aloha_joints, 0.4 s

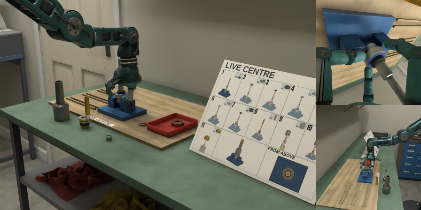R joints 4 44 39 -7 -86 -65, 627 20 82, 25 47 -85, 40 75 53, 50, tips 0 -14 136, 37 21 152, -37 21 152. Torso joints 829. Camera -484 -966 552, 76 56 -32, 59 -80 -1
[0.067, 0.771, 0.674, -0.128, -1.504, -1.131, 0.34, 0.000, -0.014, 0.136, 0.037, 0.021, 0.152, -0.037, 0.021, 0.152, 0.829]

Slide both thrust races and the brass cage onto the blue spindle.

[0.112, 0.668, 0.900, -0.129, -1.626, -1.149, 0.34, 0.000, -0.014, 0.136, 0.037, 0.021, 0.152, -0.037, 0.022, 0.152, 0.829]
